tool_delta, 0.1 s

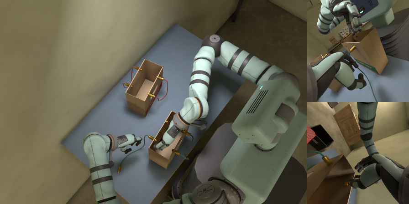R 35 1093 301, -39 92 3, -55 -21 -81, 32, tips 13 17 104, 18 62 106, 3 62 105. L -74 1177 300, 27 96 -12, -80 15 -59, 11, tips 14 -23 91, 14 -57 92, 5 -37 62. Base. Camera 1310, 0 92 39, 100 0 0

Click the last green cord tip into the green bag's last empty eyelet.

R500500500500500500501t500499501i500500500m500500500 L520526521491499515499t500500500i500500499m500500501 B500500500
